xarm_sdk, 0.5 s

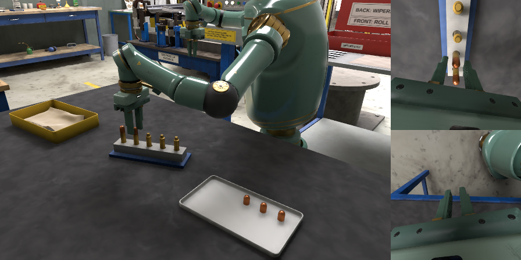R 420 -238 194, 1 0 -100, -94 35 -1, 16. L 503 402 95, 1 1 -100, 34 94 1, 32. Base. Camera 204 1190 486, 13 -89 -44, -99 -14 0
right.set_servo_cartesian([419.8, -238.5, 194.1, -179.6, 0.2, -110.6])
right.set_gripper_position(125)
left.set_servo_cartesian([503.3, 402.4, 95.3, 179.4, 0.1, 160.2])
left.set_gripper_position(246)
base.move(0.0, 0.0, 0.0)

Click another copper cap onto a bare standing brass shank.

right.set_servo_cartesian([419.6, -238.5, 194.1, -179.5, 0.2, -110.6])
left.set_servo_cartesian([455.0, 430.3, 133.0, 179.3, 0.2, 160.3])
